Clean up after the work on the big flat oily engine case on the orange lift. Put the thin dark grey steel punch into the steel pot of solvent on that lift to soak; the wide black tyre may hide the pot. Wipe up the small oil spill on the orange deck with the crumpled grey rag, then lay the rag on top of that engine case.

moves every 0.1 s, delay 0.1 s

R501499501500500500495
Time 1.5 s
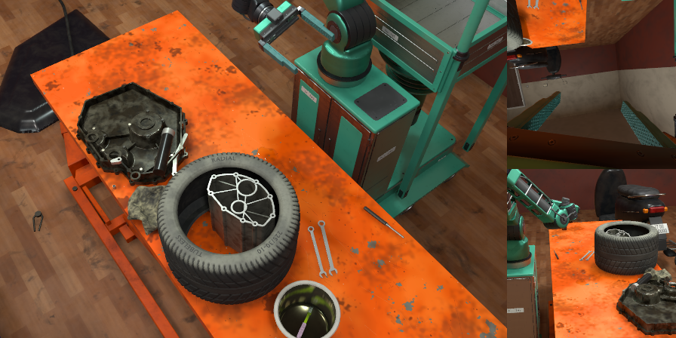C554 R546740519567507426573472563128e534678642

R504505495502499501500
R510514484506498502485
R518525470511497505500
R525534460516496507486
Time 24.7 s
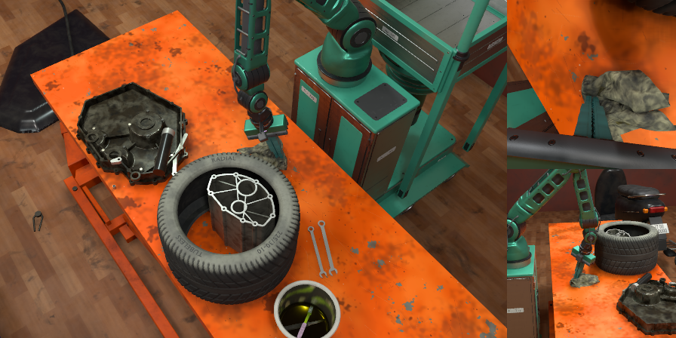C554 R527845514533594499406533509002e509679546

R495473502
R493458503
R493451502
R497448501
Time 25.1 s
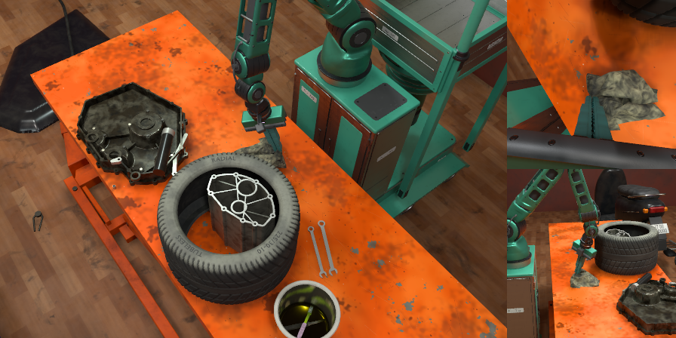C554 R525834515532595499406532509002e517671551

R505450500
R520462496
R533477493
R533497493
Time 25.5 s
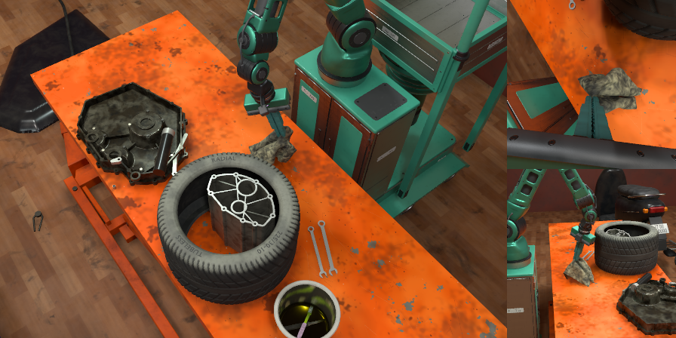C554 R529816514532595499406532509002e534659558

R523514495
R507529499e459525480
R492535503500500500500e450532480
R479535505
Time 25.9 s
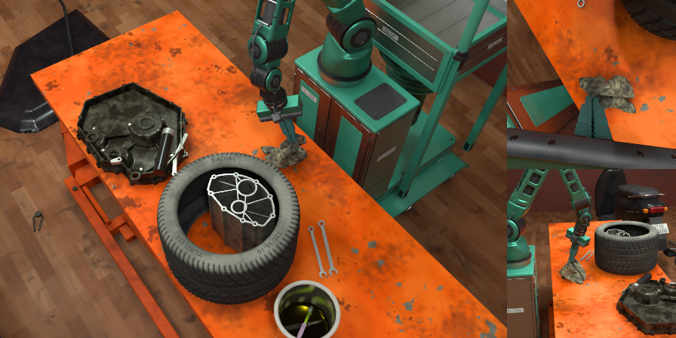C554 R536824512533594499406533509002e532660555

R474532506
R473529507
R475526507
R478522506
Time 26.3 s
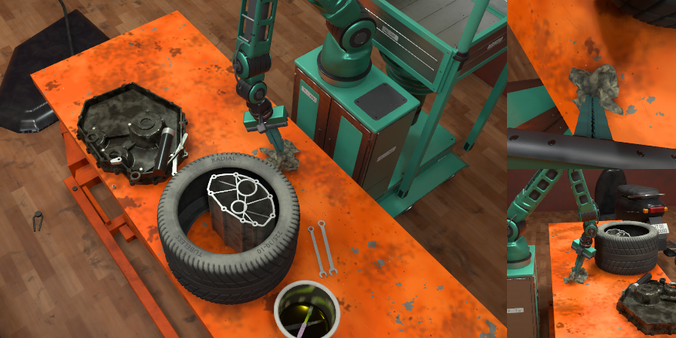C554 R526837515533594499406533509002e517671551

R482518504
R485515504
R488511503
R489506504
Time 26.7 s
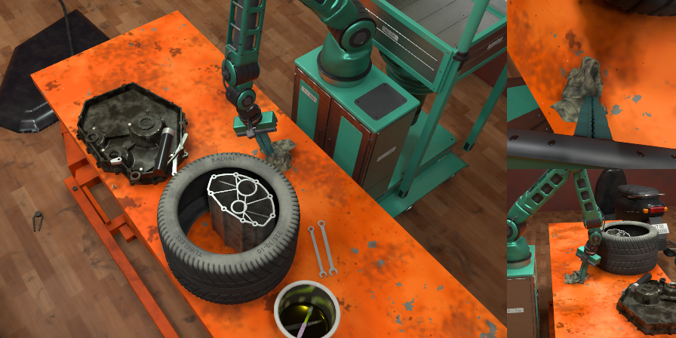C554 R518845517533594499406533509002e509678550

R490501503
R488500504
R488500504
R487500504
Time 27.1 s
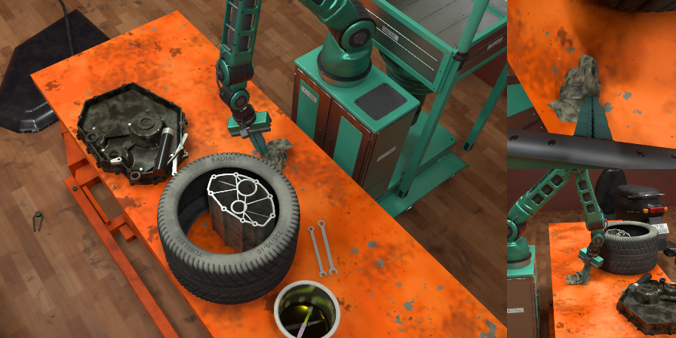C554 R514845518533594499406533509002e506680550

R487500503
R491500502
hold
hold
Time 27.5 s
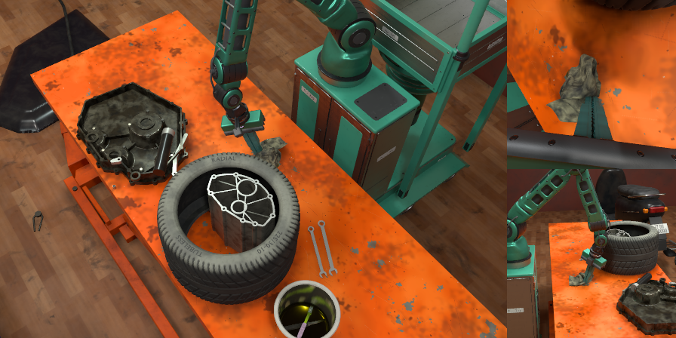C554 R509845519533594499406533509002e505680552

hold
hold
hold
hold
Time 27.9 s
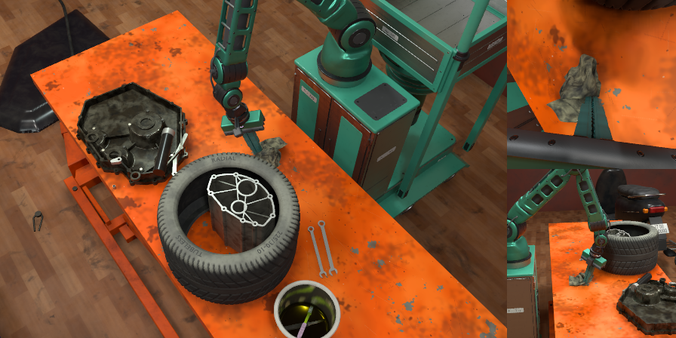C554 R509845519533594499406533509002e505680552

hold
R496486501
R492471502
R489457502
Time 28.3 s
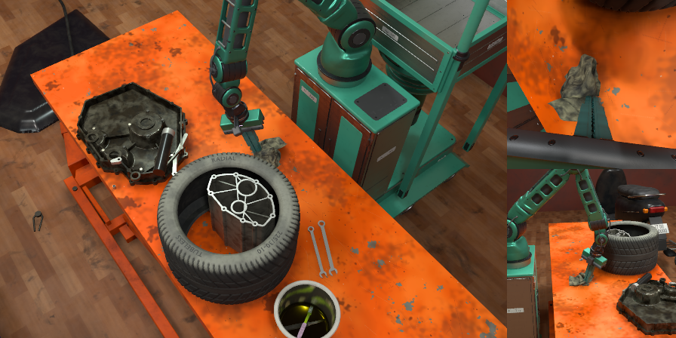C554 R508842519533595499406533509002e506679552

R487452502
R484449502500500500500
R480450504500500501500
R472453505500500504500
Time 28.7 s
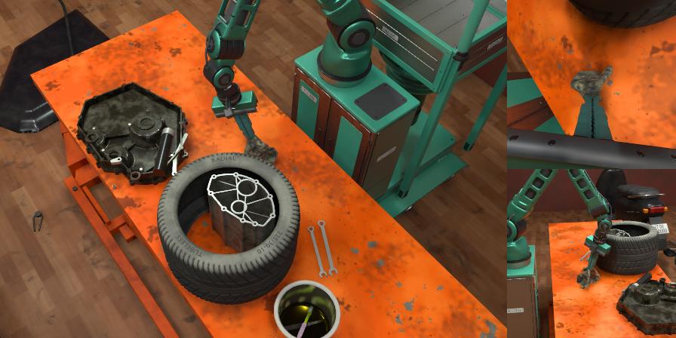C554 R502823520532595499406532509002e519667558

R463455505499500507500
R452461506498500511500
R444467508498501514500
R439470508498501516500
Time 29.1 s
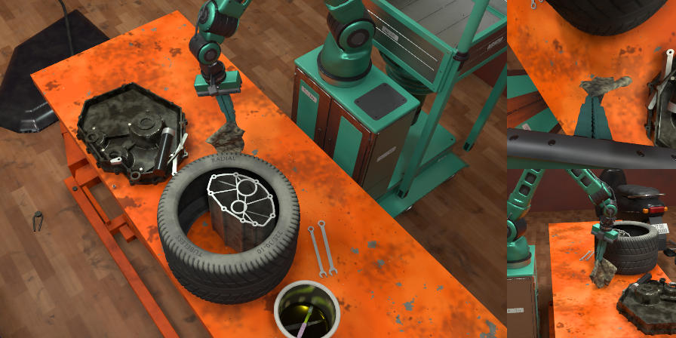C554 R485806522521598497403521509002e530660564

R436471508498501517500
R437472508497500517500e492504502
R436473508497500518500
R435476508498501518500
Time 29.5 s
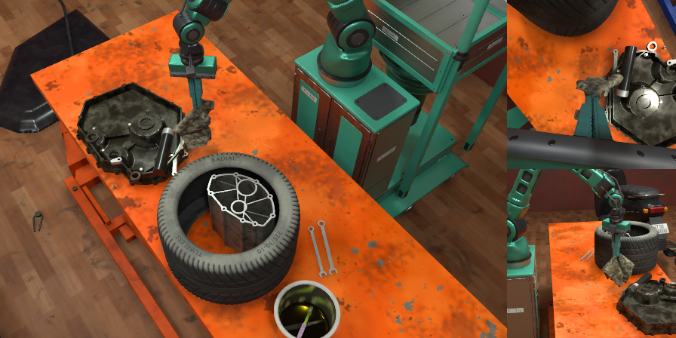C554 R459795525498600494400499509002e534657566

R434479508498501517500
R435488508497501517500
R437497509497501516500
R450517506498500513500
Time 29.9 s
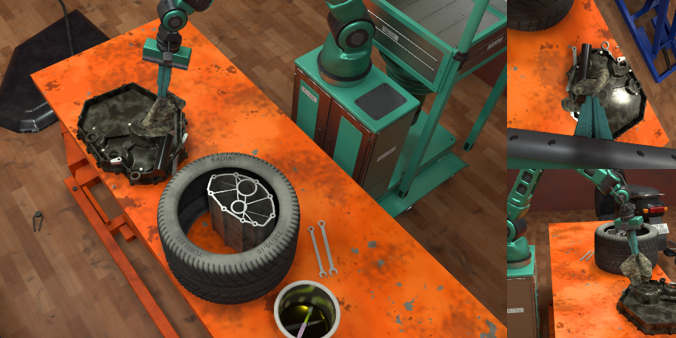C554 R436788528478597491403479511002e532658567

R467534504499500509500
R484544502499500506500
R496546501
R501544500500500501500
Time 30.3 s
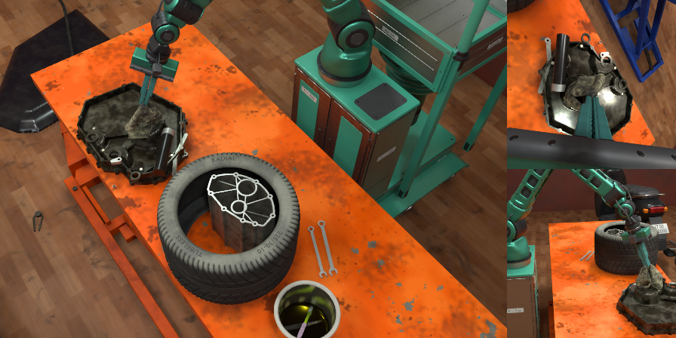C554 R420801530465593489407466511002e521665566

R502539500
R502531500e470525493
R502524501
R501513501
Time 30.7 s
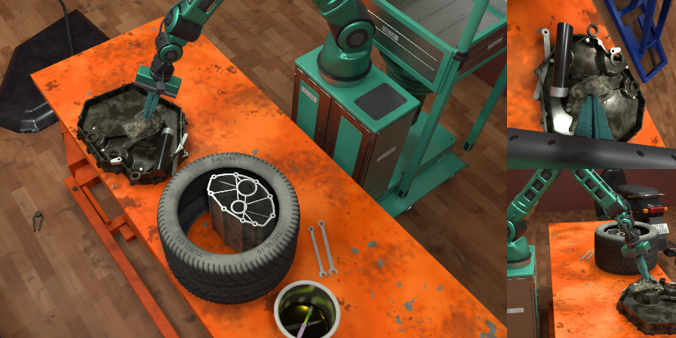C554 R420817530465593490407466511002e512671564

R501504500
hold
hold
hold
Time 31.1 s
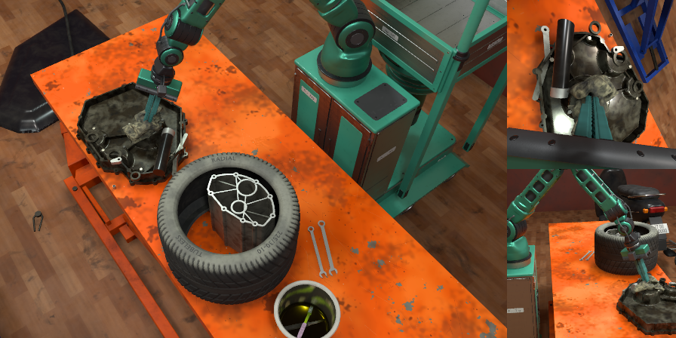C554 R420819530465593490407466511002e510673564

R504484502
R507468503
R510452504
R513449503
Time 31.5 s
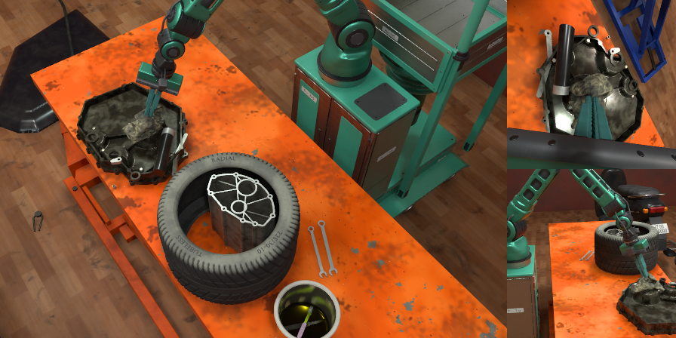C554 R421813531465593489407466511002e514670565

R520446502501500499500
R529451500503500497500
R545469496505501496500
R559491492507501495500
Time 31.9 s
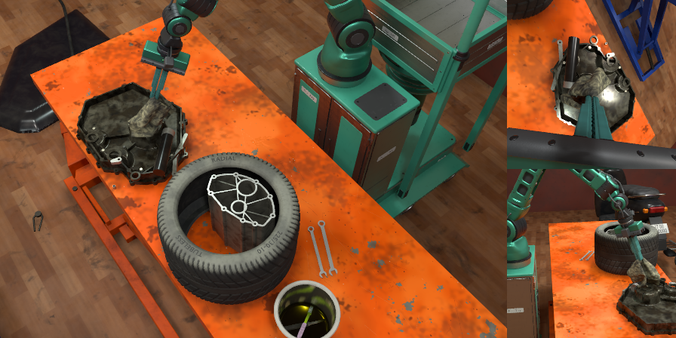C554 R429793531466594491406467511002e530659567

R566506490508501495500
R567510490508501494500
R566512490507501494500
R566514491507501494500
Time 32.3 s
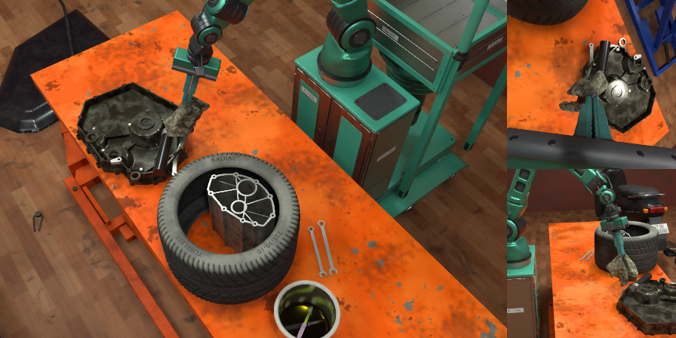C554 R457793526473596502404473509002e543654564

R567514490507501494500
R566514490507501494500
R566513490507501494500
R565514491507501495500
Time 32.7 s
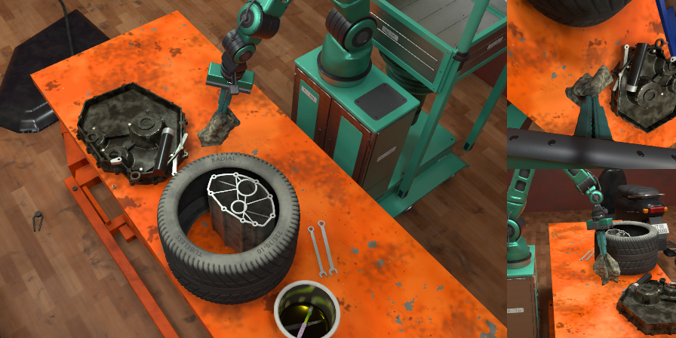C554 R484799522481597511402480508002e551652560

R566514490507501495500
R565513491506501494500
R565513490506501494500
R566513490507501494500e486511472
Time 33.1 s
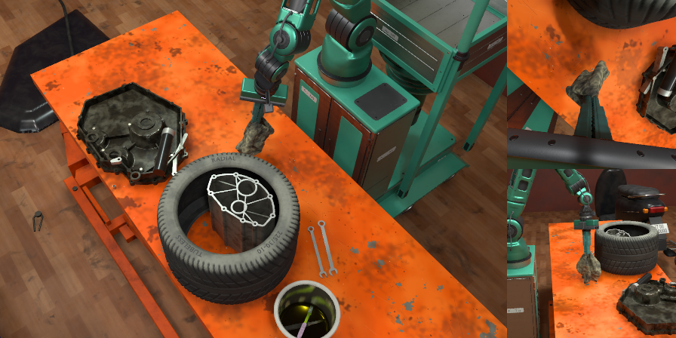C554 R510805518488597521401486508002e554652555

R565513490507501494500
R562512491506501494500
R551510492505501495500
R536507495504501496500
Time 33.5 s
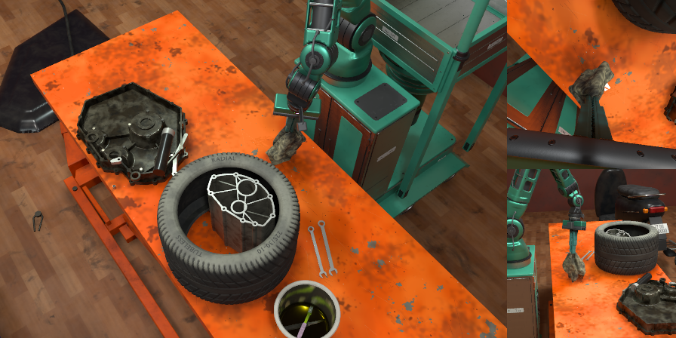C554 R535810514494595530401491508002e554654546

R520503497
R509501499
R502499500
hold
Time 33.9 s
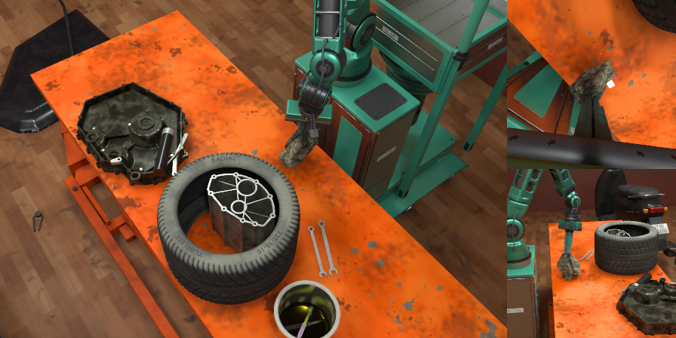C554 R543812512497595532401494509002e553656542

hold
hold
hold
R501500500
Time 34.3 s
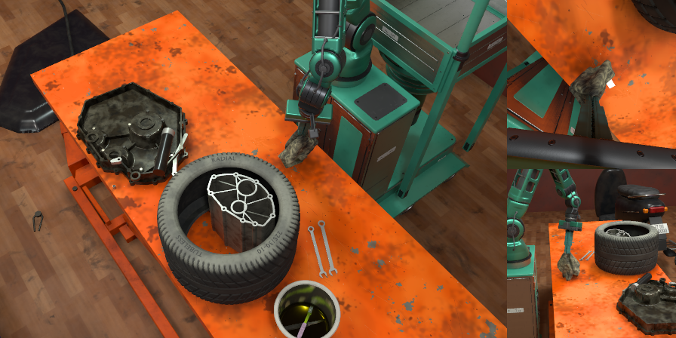C554 R542812512497595532401494509002e553656542

hold
hold
hold
hold
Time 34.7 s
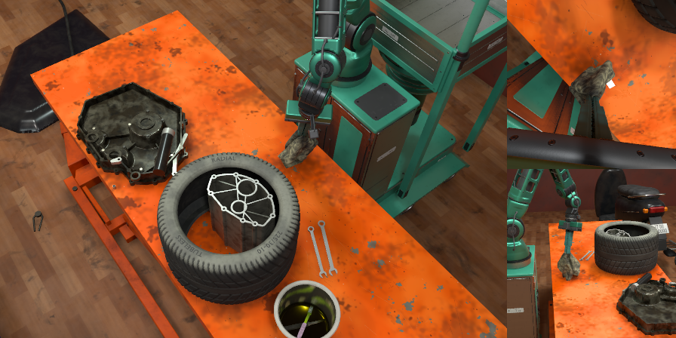C554 R542812512497595532401494509002e553656542

hold
hold
hold
R508513499
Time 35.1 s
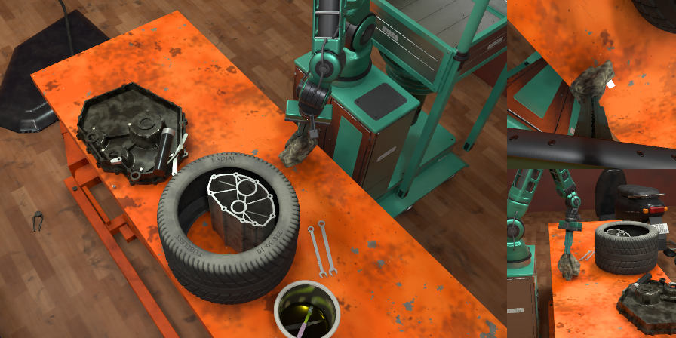C554 R542812512497595532401494509002e553656542

R514528497
R506537499
R492537502
R480535505
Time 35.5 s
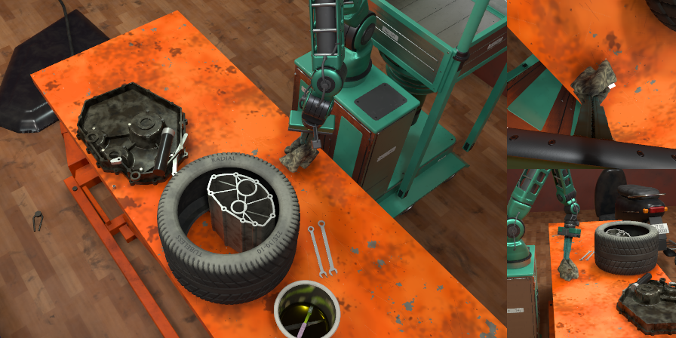C554 R545824512497594533401494509002e548662533

R474533507
R474529507
R475526506
R478522505
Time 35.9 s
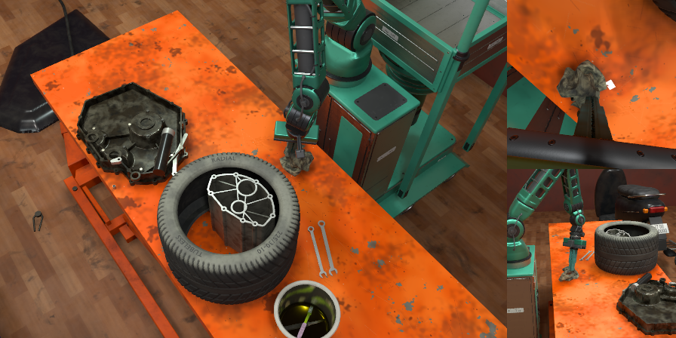C554 R534837514498595533401494509002e536672524

R481519505
R487514504
R489510503
R490505503
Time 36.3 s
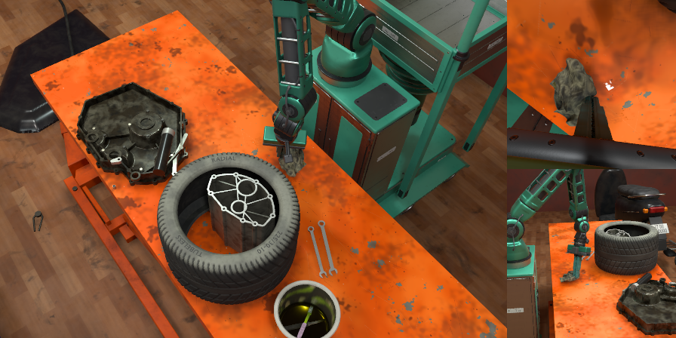C554 R527845516497595532401494509002e528678520

R490501503e485511499
R489501502
R488501503
R486501504
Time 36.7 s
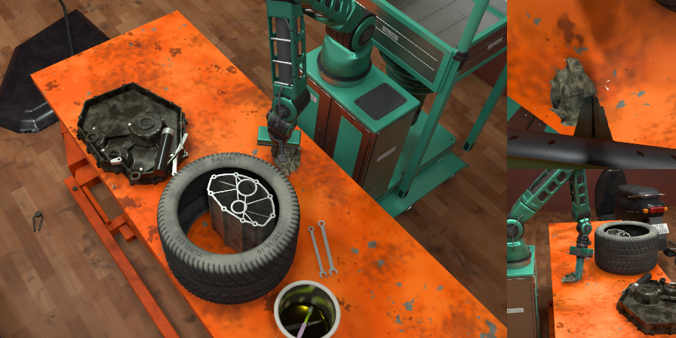C554 R522845517497595532401494509002e525679521

R487501504
R492501502
hold
hold
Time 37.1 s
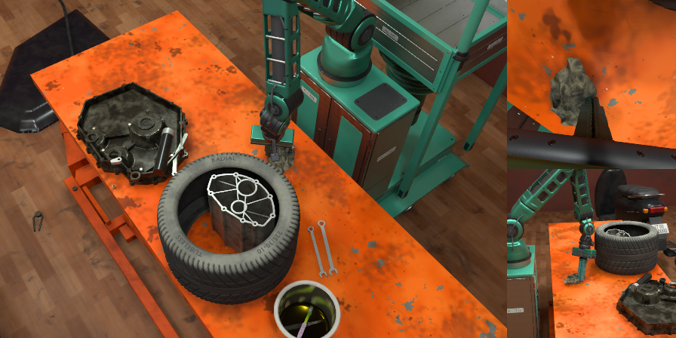C554 R518845518497595532401494509002e524680523

hold
hold
hold
hold
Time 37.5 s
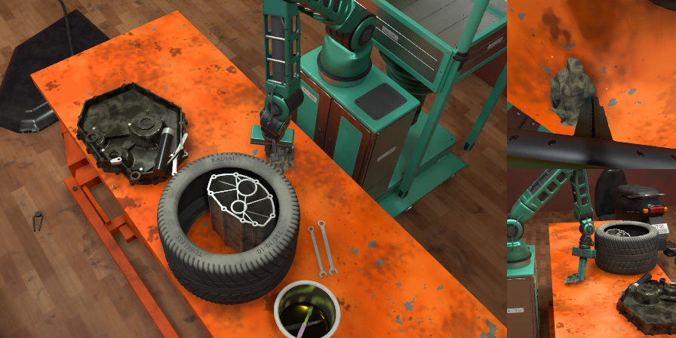C554 R518845518497595532401494509002e524680523

hold
R497487501
R492472502
R489459503
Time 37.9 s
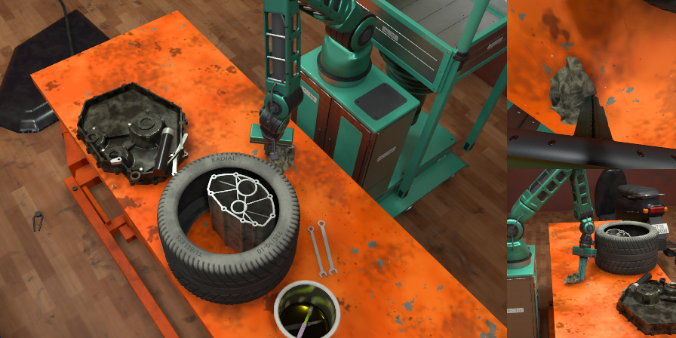C554 R517844518497595532401494509002e524678524

R487453502
R485450502
R481450503499500501500
R473453505498499502500
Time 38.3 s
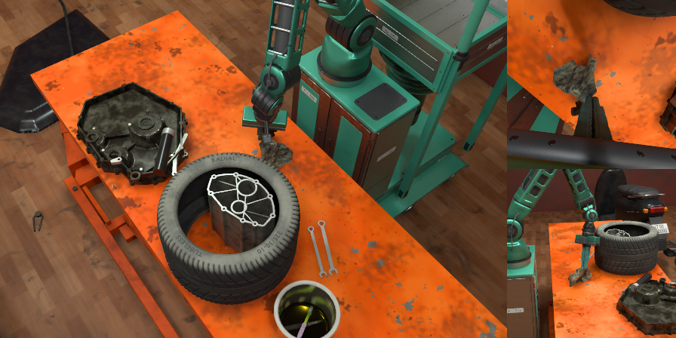C554 R511824519497595532401494509002e534666537

R464456505496499503500
R454462506495499504500
R447468507493499506500
R441472507492499507500
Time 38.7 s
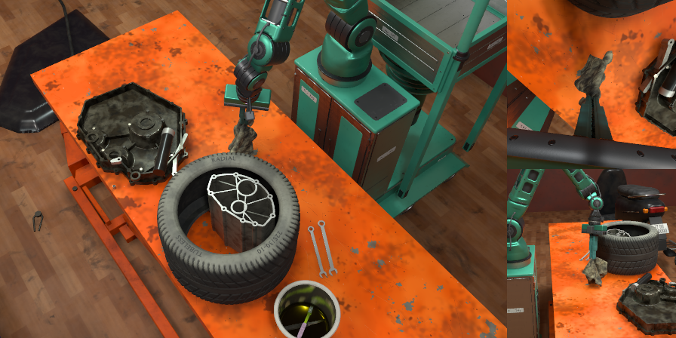C554 R495807521492596526401490508002e543657549

R440474507491499507500
R440477507491499507500
R438477508491499508500
R439481507491498508500
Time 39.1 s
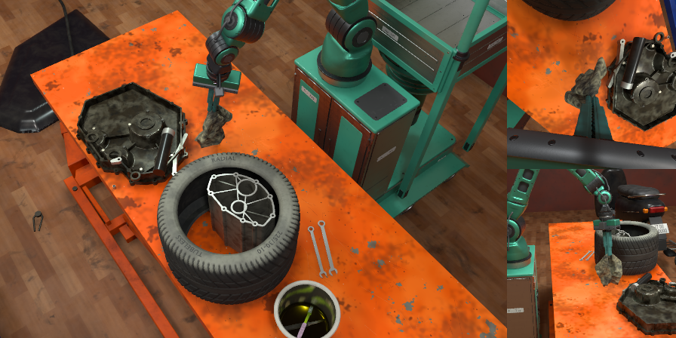C554 R470797524483598514402482509002e544655557

R438483508491498507500
R437485508490499507500
R438487507490499507500e464515507
R439491508491499508500e460518507
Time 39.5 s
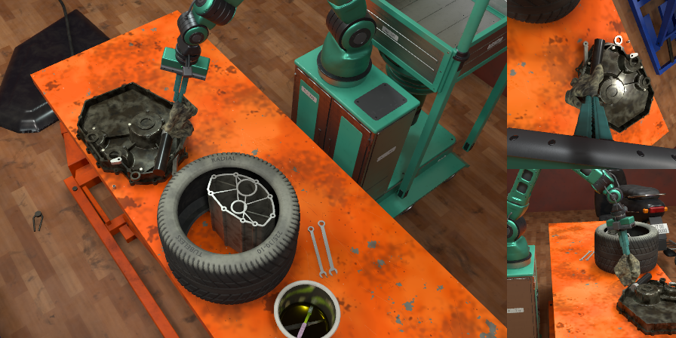C554 R447791527475597503404475509002e539656562

R441498508492499507500
R454514506493499506500
R468532503495499504500
R485542501497500503500
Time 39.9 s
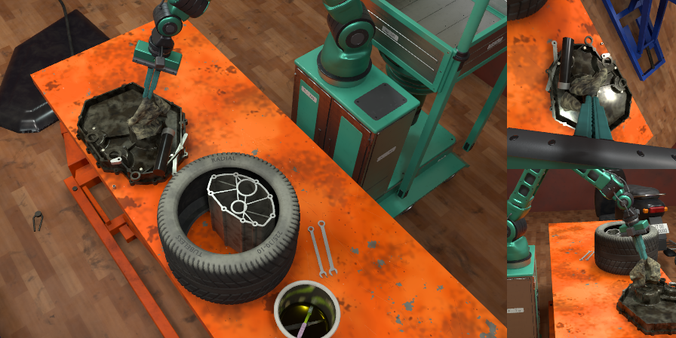C554 R422793530467594491406468511002e527661566

R496544500
R501541501
R502538500
R502529500
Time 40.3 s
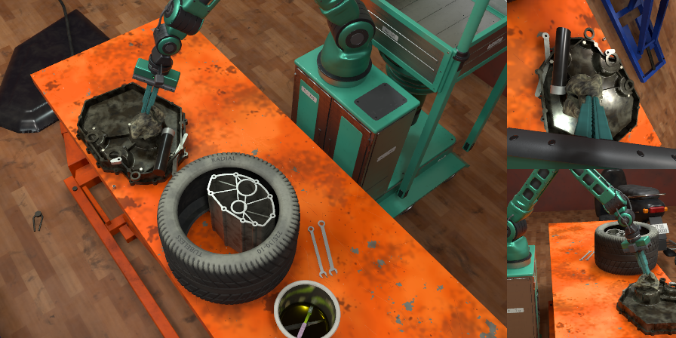C554 R420811530465593489407466512002e515669565

R502523500
R501512501
hold
hold
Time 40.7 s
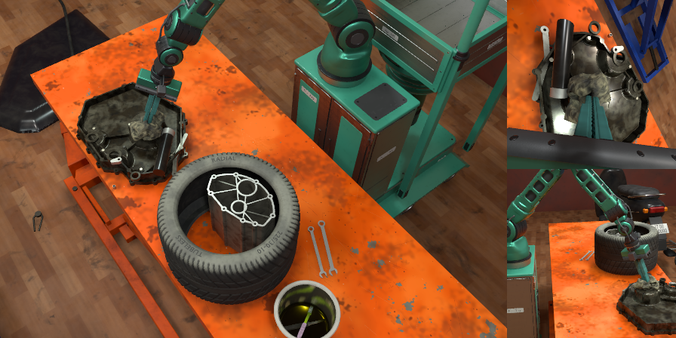C554 R420819530465593489407466512002e510673563

hold
R501499500500500500536
hold
hold
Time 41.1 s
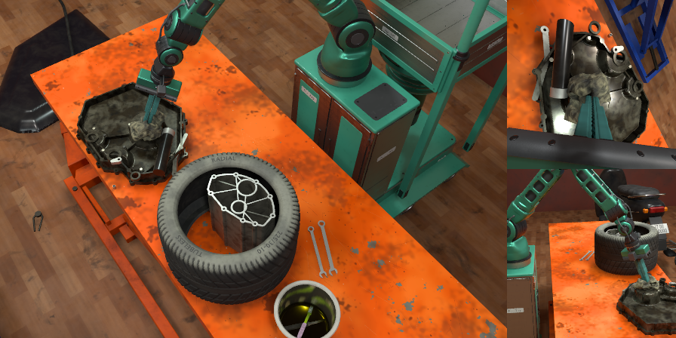C554 R420819530465593490407466512002e510673563

hold
hold
hold
hold
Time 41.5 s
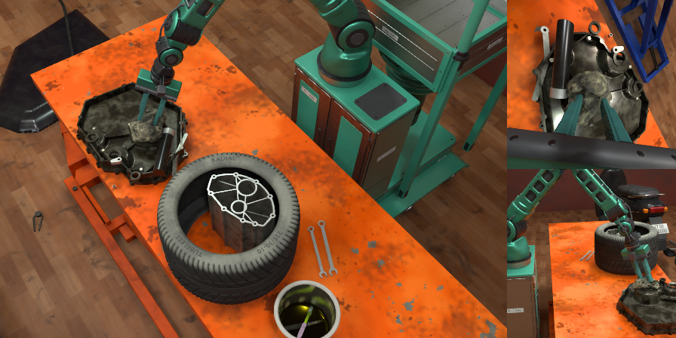C554 R420819530465593490407466512038e510673563

hold
R503491502500500500509
R507478503
R511463504500500500512
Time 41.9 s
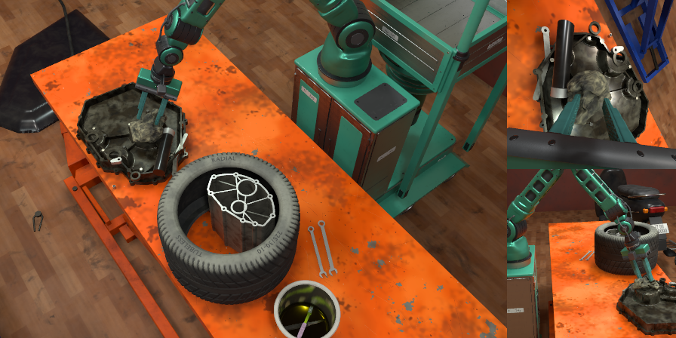C554 R420817530465593490407466512047e510673563

R513454504
R514448505500500500512
R515447506
R514452505500500500506
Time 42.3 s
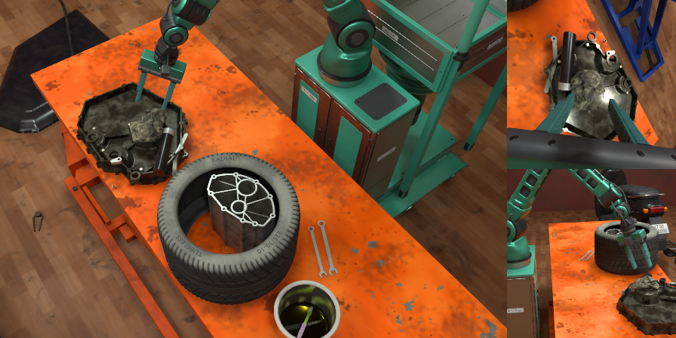C554 R426799532465593490407466512071e523663566

R512461504
R508473503
R504487502
hold
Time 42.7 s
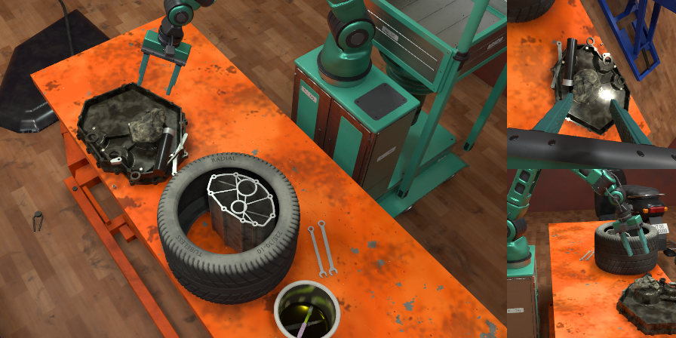C554 R430785533465593490407466512077e535656569

hold
hold
hold
hold
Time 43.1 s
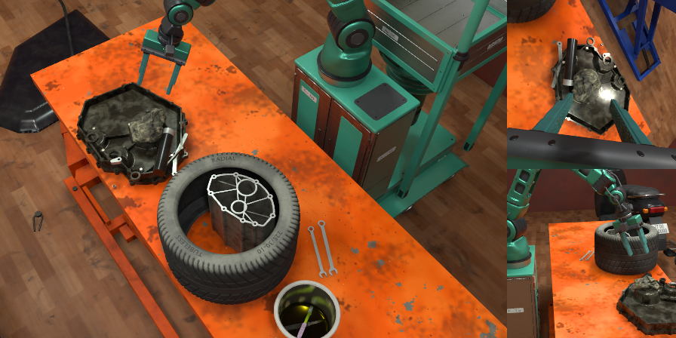C554 R430785533465593490407466512077e536656569

hold
hold
hold
hold
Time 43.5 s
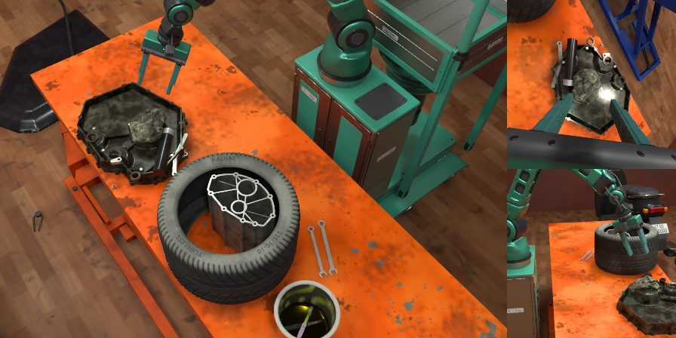C554 R430785533465593490407466512077e536656569

hold
hold
hold
hold
